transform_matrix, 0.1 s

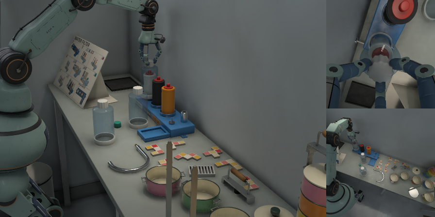R 594 167 227, 1 -2 -100, -99 11 -1, 33, tips 0 -26 146, 21 13 146, -20 11 146. Base. Camera -88 -1579 777, 37 85 -39, 92 -39 1
matrix: -0.106 -0.994 0.008 0.594 -0.994 0.105 -0.021 0.167 0.020 -0.010 -1.000 0.227; gripper: 0.033; thumb: 0.000 -0.026 0.146; index: 0.021 0.013 0.146; middle: -0.020 0.011 0.146
base: 0.000 0.000 0.000

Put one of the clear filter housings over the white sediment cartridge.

matrix: -0.463 -0.886 0.006 0.594 -0.886 0.463 -0.017 0.167 0.012 -0.013 -1.000 0.224; gripper: 0.018; thumb: 0.000 -0.006 0.137; index: -0.005 -0.003 0.130; middle: 0.005 -0.001 0.131
